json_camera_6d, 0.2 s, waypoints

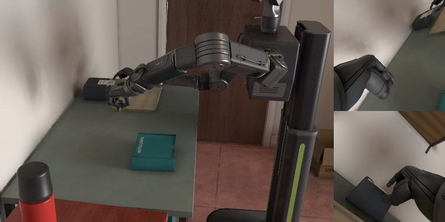R -243 -147 1991, -85 47 25, -53 -78 -34, 13, tips 13 22 105, 13 57 106, 5 36 62, -8 34 55, -18 32 50. L -175 -5 1475, -17 85 49, 85 38 -37, 0, tips 18 -37 68, 15 -39 104, 5 -37 63, -9 -34 56, -19 -32 50. Base. Camera 787, 2 -91 -42
{"right": {"position": [-0.243, -0.147, 1.991], "rotation": [-0.036, 0.419, -0.907, -0.531, -0.777, -0.338], "gripper": 0.013, "thumb": [0.013, 0.022, 0.105], "index": [0.013, 0.057, 0.106], "middle": [0.005, 0.036, 0.062], "ring": [-0.008, 0.034, 0.055], "little": [-0.018, 0.032, 0.050]}, "left": {"position": [-0.175, -0.005, 1.475], "rotation": [0.505, -0.355, 0.787, 0.847, 0.382, -0.371], "gripper": 0.000, "thumb": [0.018, -0.037, 0.068], "index": [0.015, -0.039, 0.104], "middle": [0.005, -0.037, 0.063], "ring": [-0.009, -0.034, 0.056], "little": [-0.019, -0.032, 0.050]}, "base": [0.000, 0.000, 0.000]}

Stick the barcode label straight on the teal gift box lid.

{"right": {"position": [-0.260, -0.141, 1.992], "rotation": [-0.045, 0.419, -0.907, -0.534, -0.777, -0.333], "gripper": 0.012, "thumb": [0.013, 0.022, 0.105], "index": [0.013, 0.057, 0.106], "middle": [0.005, 0.037, 0.062], "ring": [-0.008, 0.034, 0.056], "little": [-0.018, 0.033, 0.049]}, "left": {"position": [-0.175, -0.005, 1.476], "rotation": [0.505, -0.355, 0.787, 0.847, 0.382, -0.371], "gripper": 0.000, "thumb": [0.018, -0.037, 0.068], "index": [0.014, -0.040, 0.104], "middle": [0.005, -0.037, 0.063], "ring": [-0.009, -0.034, 0.056], "little": [-0.018, -0.032, 0.051]}, "base": [0.001, -0.001, 0.000]}
